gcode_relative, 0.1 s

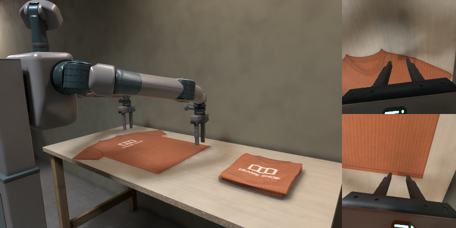R 763 -316 58, 0 0 -100, 100 0 0, 52. L 763 319 57, -1 0 -100, 100 0 -1, 52. Base. Camera -419 -1070 503, 76 62 -19, 63 -78 -3

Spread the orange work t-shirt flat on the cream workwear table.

T1 G91 G1 X0.6 Y-0.3 Z-2.1
T2 G91 G1 X-0.6 Y0.0 Z-2.3
